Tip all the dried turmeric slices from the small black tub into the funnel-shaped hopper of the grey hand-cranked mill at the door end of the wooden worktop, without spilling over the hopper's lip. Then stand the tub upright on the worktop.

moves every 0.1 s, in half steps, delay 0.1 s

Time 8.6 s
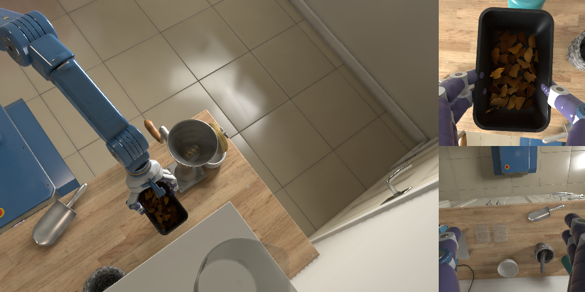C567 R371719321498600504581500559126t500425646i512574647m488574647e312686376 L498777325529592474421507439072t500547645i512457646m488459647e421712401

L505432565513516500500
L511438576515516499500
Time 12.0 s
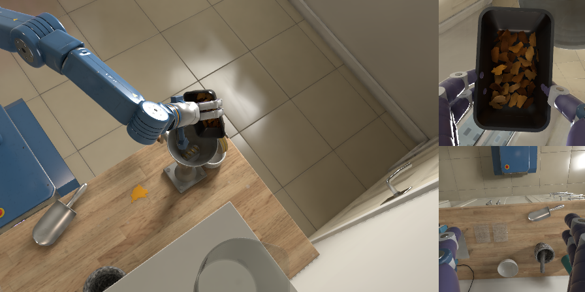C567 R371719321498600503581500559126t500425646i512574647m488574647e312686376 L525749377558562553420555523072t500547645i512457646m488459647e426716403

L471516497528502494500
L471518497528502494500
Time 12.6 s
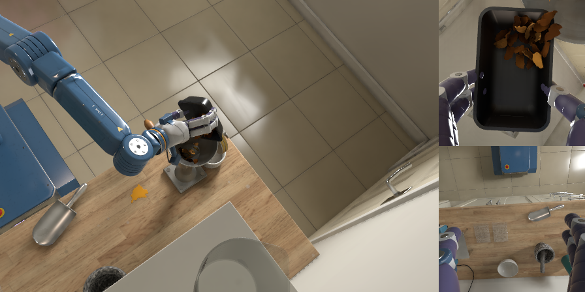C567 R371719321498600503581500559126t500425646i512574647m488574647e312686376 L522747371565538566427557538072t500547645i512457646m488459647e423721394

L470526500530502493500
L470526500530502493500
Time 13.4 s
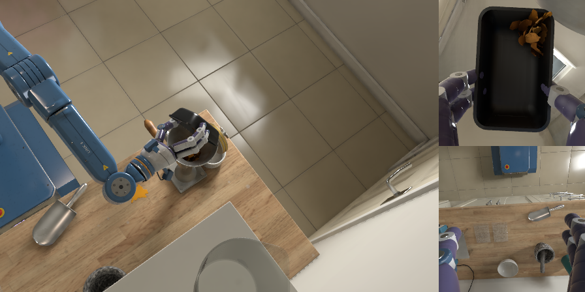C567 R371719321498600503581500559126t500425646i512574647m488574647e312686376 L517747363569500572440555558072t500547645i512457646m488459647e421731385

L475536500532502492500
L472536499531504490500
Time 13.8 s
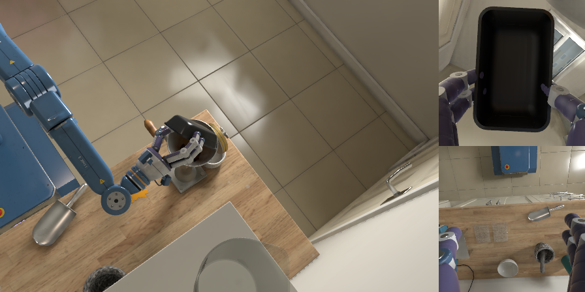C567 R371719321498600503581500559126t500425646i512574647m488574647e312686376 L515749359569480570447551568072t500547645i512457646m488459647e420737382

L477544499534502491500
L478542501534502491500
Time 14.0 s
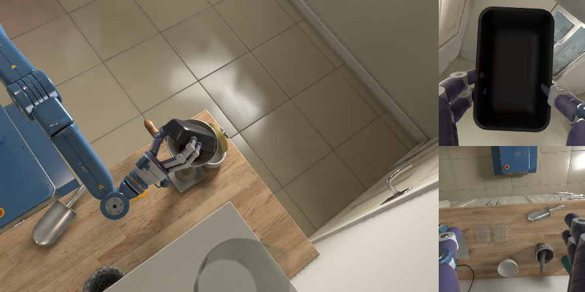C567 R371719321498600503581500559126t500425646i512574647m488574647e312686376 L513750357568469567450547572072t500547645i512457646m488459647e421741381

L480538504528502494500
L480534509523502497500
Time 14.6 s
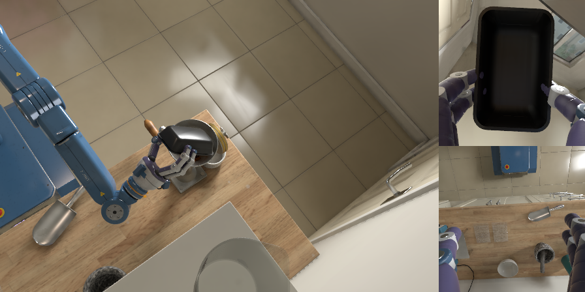C567 R371719321498600503581500559126t500425646i512574647m488574647e312686376 L511753354565454561454541579072t500547645i512457646m488459647e422749380

hold
hold
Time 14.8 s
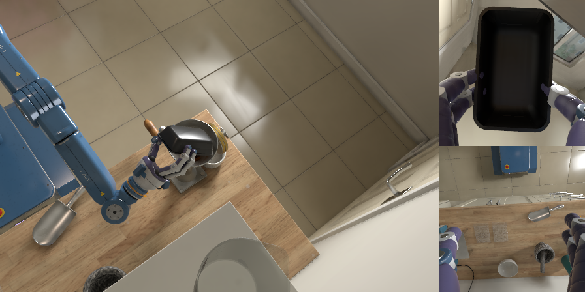C567 R371719321498600503581500559126t500425646i512574647m488574647e312686376 L511753354565454561454541579072t500547645i512457646m488459647e422749380

L486516512502502508500
L482510509493504508500
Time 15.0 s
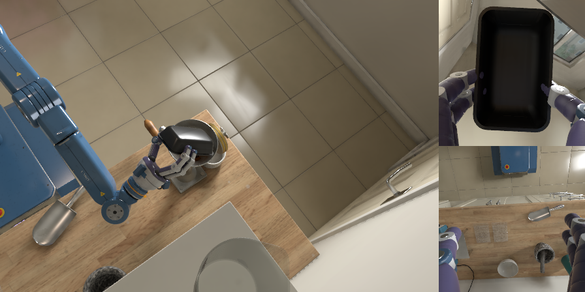C567 R371719321498600504581500559126t500425646i512574647m488574647e312686376 L512753354565455561454541579072t500547645i512457646m488459647e422749380

L479504507485506506500
L476500506479508507500
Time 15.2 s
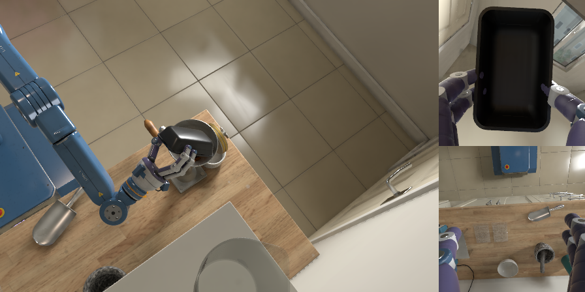C567 R371719321498600503581500559126t500425646i512574647m488574647e312686376 L511752353566459563455546577072t500547645i512457646m488459647e421748379

L473500505476510506500
L479508511486506508500
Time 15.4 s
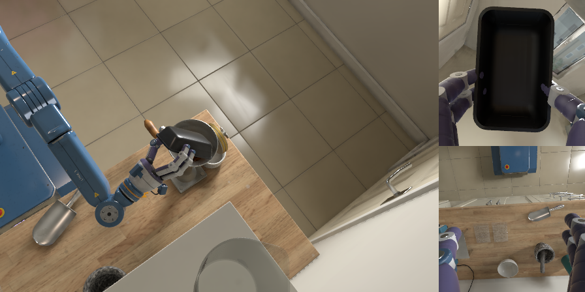C567 R371719321498600504581500559126t500425646i512574647m488574647e312686376 L510749352568466565458555572072t500547645i512457646m488459647e419746378

L483518516
hold
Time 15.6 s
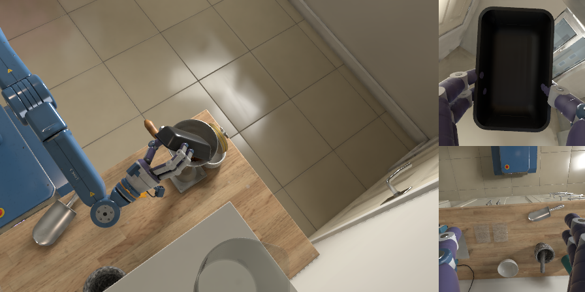C567 R371719321498600503581500559126t500425646i512574647m488574647e312686376 L509748351569470566459559569072t500547645i512457646m488459647e418743378

hold
hold
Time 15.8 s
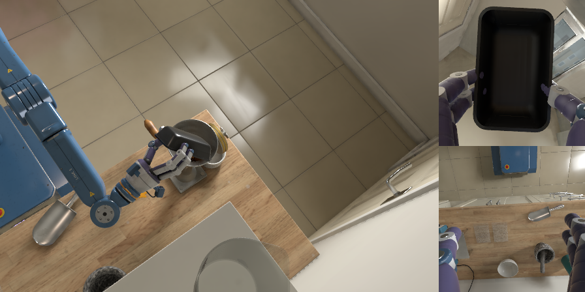C567 R371719321498600503581500559126t500425646i512574647m488574647e312686376 L509748351569471566459559569072t500547645i512457646m488459647e418743378

L485524519
hold
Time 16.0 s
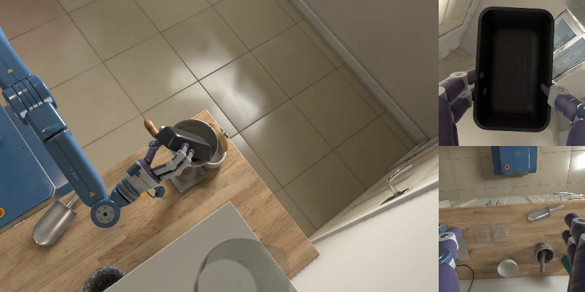C567 R371719321498600504581500559126t500425646i512574647m488574647e312686376 L510748351569470566459559569072t500547645i512457646m488459647e418743378

L484522517506502506500
L481518515499504507500
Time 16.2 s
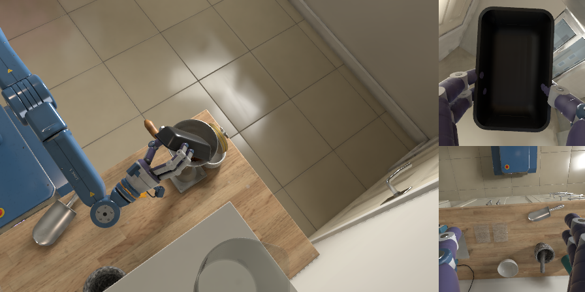C567 R371719321498600503581500559126t500425646i512574647m488574647e312686376 L509748351569471566459559569072t500547645i512457646m488459647e418743378

L474512514490506510500
L466508513481508510500
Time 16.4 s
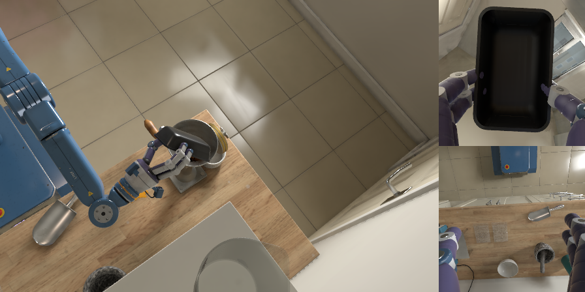C567 R371719321498600504581500559126t500425646i512574647m488574647e312686376 L509747351570474566460562567072t500547645i512457646m488459647e417741378

L463508511476506510500
L462510509473506512500
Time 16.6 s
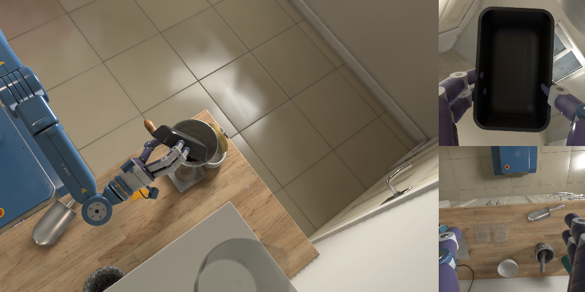C567 R371719321498600504581500559126t500425646i512574647m488574647e312686376 L506745351572482567461569561072t500547645i512457646m488459647e415734379

L466516509474506514500
L468520508472504515500
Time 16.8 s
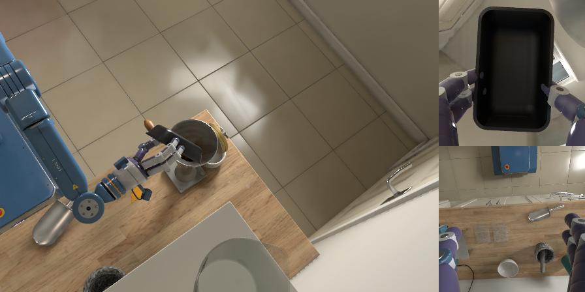C567 R371719321498600504581500559126t500425646i512574647m488574647e312686376 L503745350574493566461576552072t500547645i512457646m488459647e412729379

L467524506471502513500
L469528505471502513500
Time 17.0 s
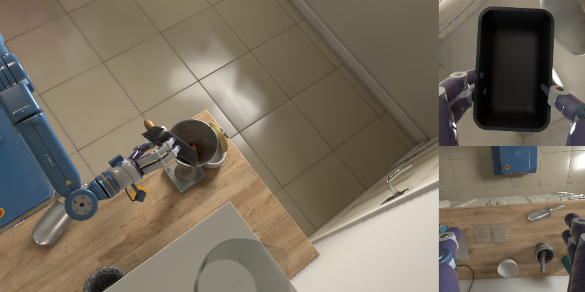C567 R371719321498600504581500559126t500425646i512574647m488574647e312686376 L501745349575504566459580543072t500547645i512457646m488459647e409724380

L471530504470500516500
L472532503470500516500
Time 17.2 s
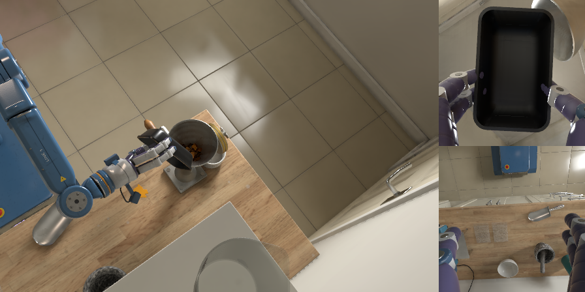C567 R371719321498600504581500559126t500425646i512574647m488574647e312686376 L498747348576515564456584533072t500547645i512457646m488459647e407720381

L475536504470498516500
L477540503470498516500
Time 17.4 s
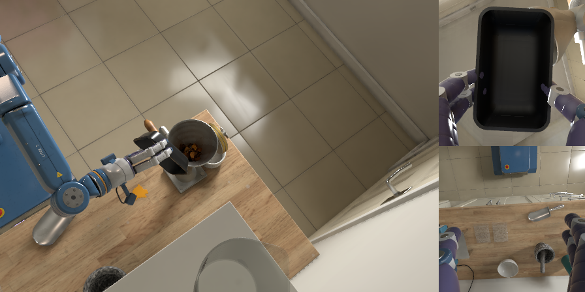C567 R371719321498600504581500559126t500425646i512574647m488574647e312686376 L496750347575526561452585521072t500547645i512457646m488459647e405718381

L479542502470498516500
L480544501472498515500
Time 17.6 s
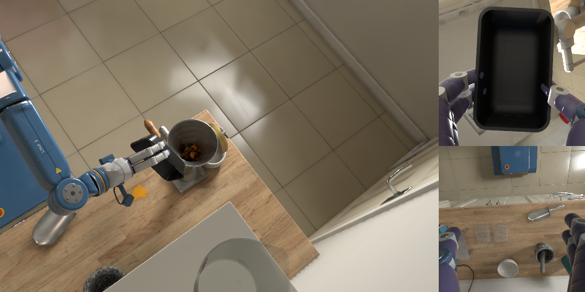C567 R371719321498600504581500559126t500425646i512574647m488574647e312686376 L494753346572538558448585510072t500547645i512457646m488459647e405716382

L484546500470496516500
L486548499468496517500
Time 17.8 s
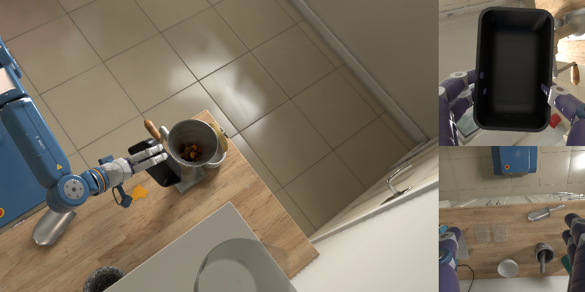C567 R371719321498600504581500559126t500425646i512574647m488574647e312686376 L493758344570548553444583499072t500547645i512457646m488459647e404714383

L487550498470496516500
L487550498470496516500
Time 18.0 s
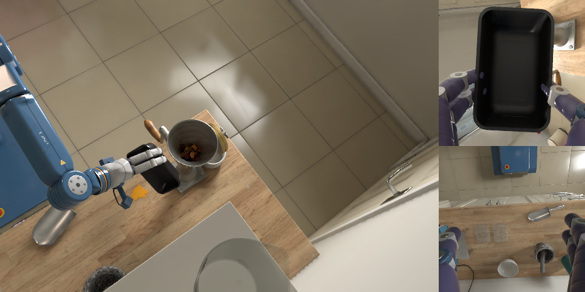C567 R371719321498600504581500559126t500425646i512574647m488574647e312686376 L493762342566558548440579488072t500547645i512457646m488459647e405713384

L489552497468496517500
L493552495467494515500
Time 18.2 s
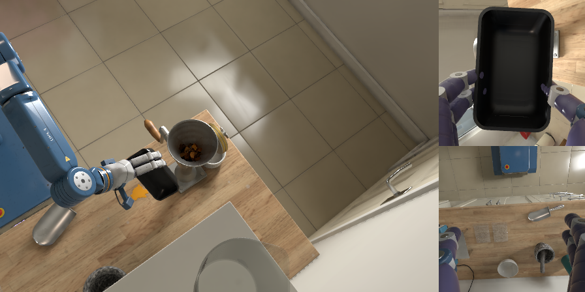C567 R371719321498600504581500559126t500425646i512574647m488574647e312686376 L492768341562567541436573478072t500547645i512457646m488459647e406713385

L496552493469494514500
L498556492467494515500
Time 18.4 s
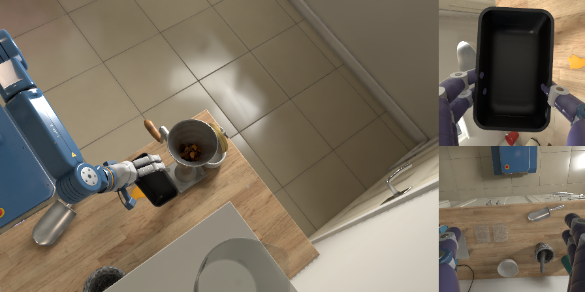C567 R371719321498600504581500559126t500425646i512574647m488574647e312686376 L492773339557574534433567468072t500547645i512457646m488459647e407712387

L499556489467496515500
L501556488466494513500
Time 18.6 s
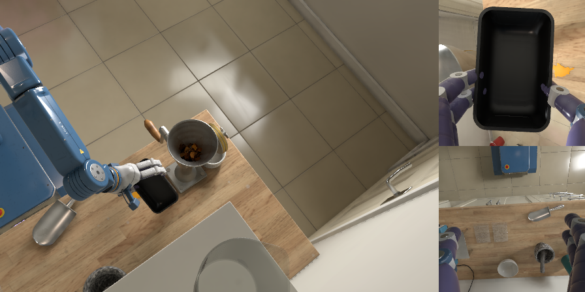C567 R371719321498600504581500559126t500425646i512574647m488574647e312686376 L492779337552581526430558458072t500546645i512457646m488459647e409712388

L502558487466494513500
L505558488466494513500
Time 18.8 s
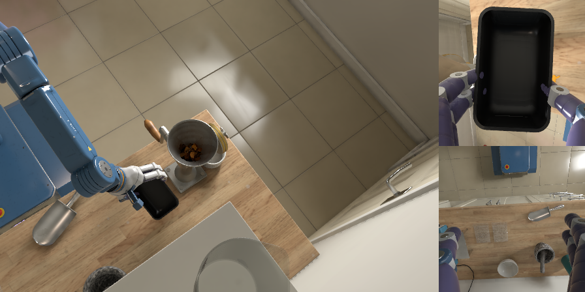C567 R371719321498600504581500559126t500425646i512574647m488574647e312686376 L493786334548586517429549450072t500547645i512457646m488459647e412713390

L507562487466494513500
L509566486466494513500
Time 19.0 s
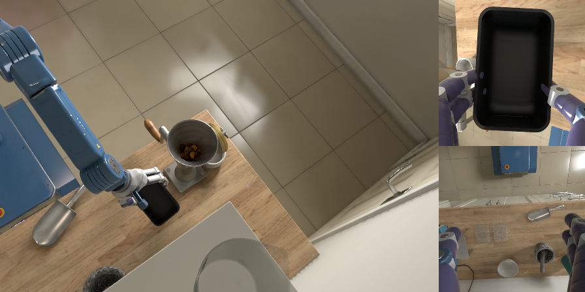C567 R371719321498600504581500559126t500425646i512574647m488574647e312686376 L493793332543590507427539443072t500546645i512457646m488459647e415714391

L509574484466492513500
L509580486466492513500
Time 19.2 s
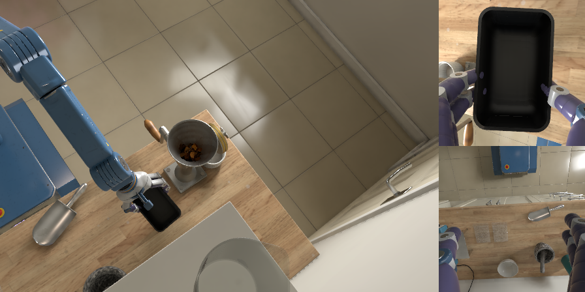C567 R371719321498600503581500559126t500425646i512574647m488574647e312686376 L495800329538592496427527437072t500546645i512457646m488459647e418716393

L510588488467494511500
L509592491471494509500
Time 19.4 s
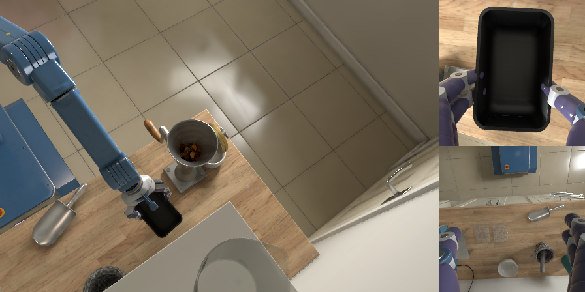C567 R371719321498600504581500559126t500425646i512574647m488574647e312686376 L496810327533593486428516432072t500547645i512457646m488459647e422720393

L504592495479496507500
L502584499487498505500
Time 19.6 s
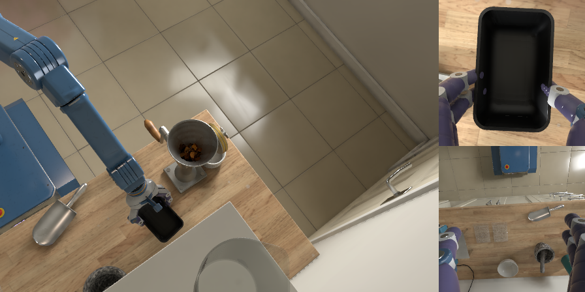C567 R371719321498600503581500559126t500425646i512574647m488574647e312686376 L497820325531593478429506430072t500547645i512457646m488459647e425725393

L496568502492498502500
L495550507496498500500
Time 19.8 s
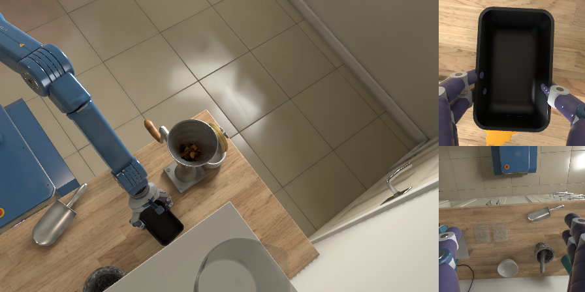C567 R371719321498600503581500559126t500425646i512574647m488574647e312686376 L498829324529592474430503429072t500547645i512457646m488459647e428731392

L496534509497500499500
L496518509
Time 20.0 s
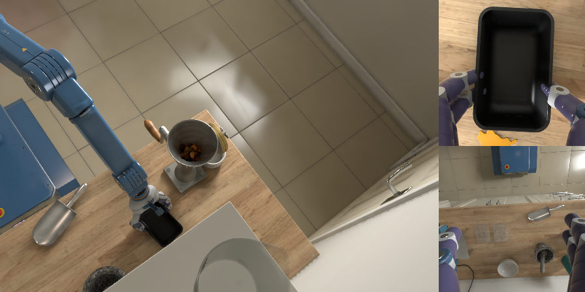C567 R371719321498600504581500559126t500425646i512574647m488574647e312686376 L497834324529592473430502429072t500547645i512457646m488459647e428734391

L496508509
hold
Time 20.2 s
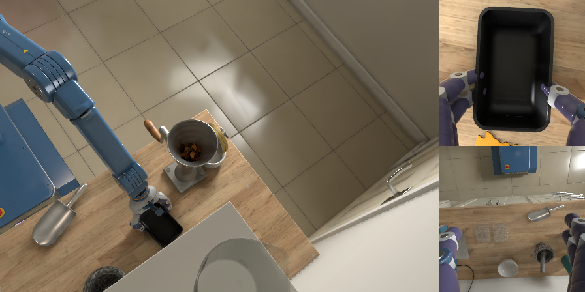C567 R371719321498600503581500559126t500425646i512574647m488574647e312686376 L497836324529592473430501429072t500547645i512457646m488459647e429736391

L495500507
hold
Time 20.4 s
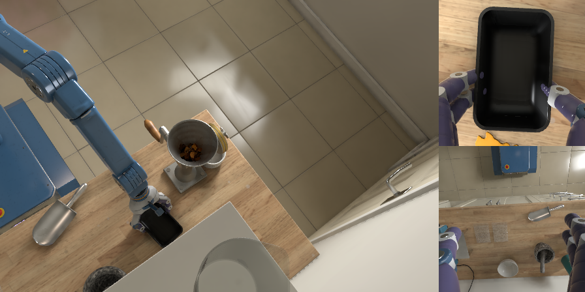C567 R371719321498600503581500559126t500425646i512574647m488574647e312686376 L498836324529592472430501429072t500547645i512457646m488459647e429736391

hold
hold
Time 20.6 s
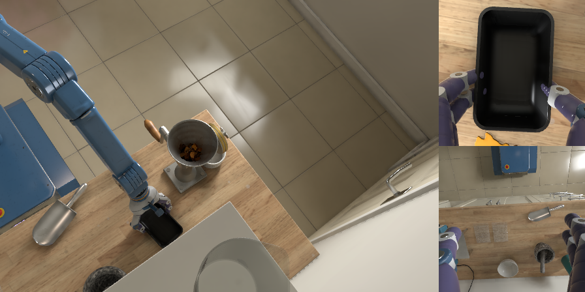C567 R371719321498600504581500559126t500425646i512574647m488574647e312686376 L498836323529592473430501429071t500547645i512457646m488459647e429736391

hold
L495502512
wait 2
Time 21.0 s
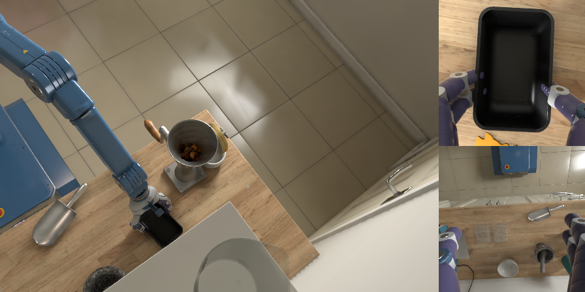C567 R371719321498600503581500559126t500425646i512574647m488574647e312686376 L498836324529592472429501429071t500547645i512457646m488459647e429736391

L494502510
hold
Lt500492500i500508500m500508499
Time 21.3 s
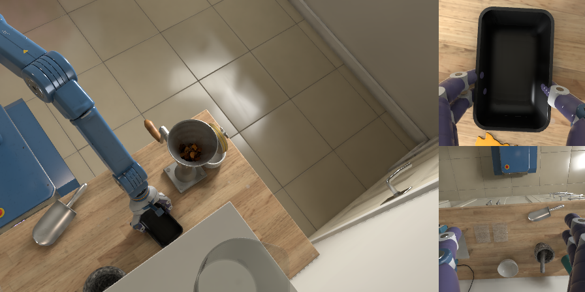C567 R371719321498600503581500559126t500425646i512574647m488574647e312686376 L498836324529592472429501429071t500547645i512457646m488459647e429736391

L492502511t500497500i500503500m500503500
Lt500501500i500499500m500499500
Lt500503500i500497500m500497500
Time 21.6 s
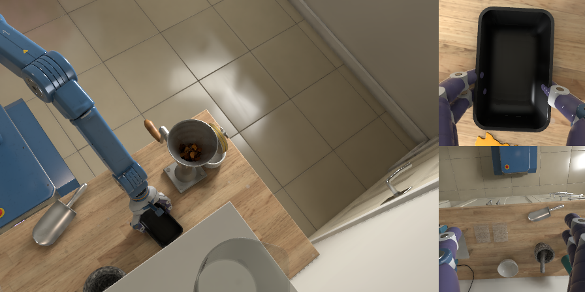C567 R371719321498600503581500559126t500425646i512574647m488574647e312686376 L497836324529592473429501429072t500547645i512456646m488459647e429736391

L496502509t500505500i500495500m500495500
Lt500515500i500484500m500481500
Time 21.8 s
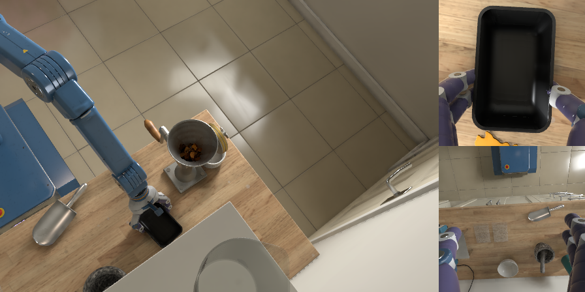C567 R371719321498600503581500559126t500425646i512574647m488574647e312686376 L497836324529592473429501429076t500549645i512455646m488457647e429736391

Li500486500m500484500
Lt500507500i500491500
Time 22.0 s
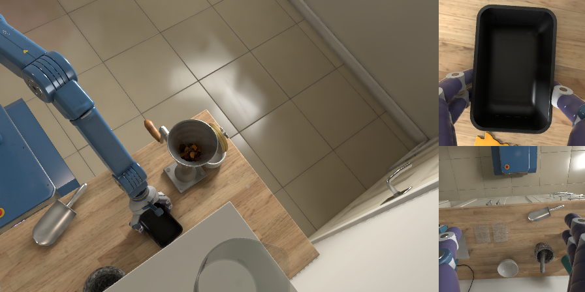C567 R371719321498600504581500559126t500425646i512574647m488574647e312686376 L497836324529592473429501429088t500554645i512449647m488451647e429736391

Lm500497500
L496498509t500499500
